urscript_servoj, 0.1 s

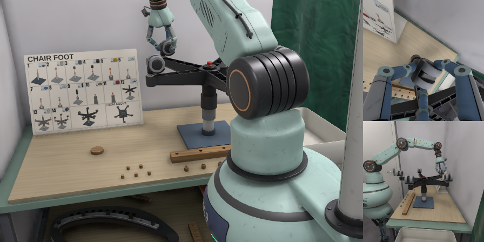R joints 83 51 48 -6 71 100, 47 -704 318, -16 -19 -97, -99 3 16, 43, tips 0 -24 145, 29 15 146, -27 16 145. Torso joints 310. Base. Camera 294 576 581, -21 -89 -40, -97 24 -2
servoj([1.4480, 0.8821, 0.8454, -0.0978, 1.2325, 1.7371])
rq_move(178)
set_thumb([0.000, -0.024, 0.145])
set_index([0.029, 0.015, 0.146])
set_middle([-0.027, 0.016, 0.145])
set_torso([0.310])
set_base([0.000, 0.000, 0.0000])

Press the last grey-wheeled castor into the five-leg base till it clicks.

servoj([1.4498, 0.8818, 0.8458, -0.0975, 1.2349, 1.7335])
rq_move(204)
set_thumb([0.000, 0.003, 0.130])
set_index([-0.009, -0.005, 0.123])
set_middle([0.009, -0.005, 0.122])
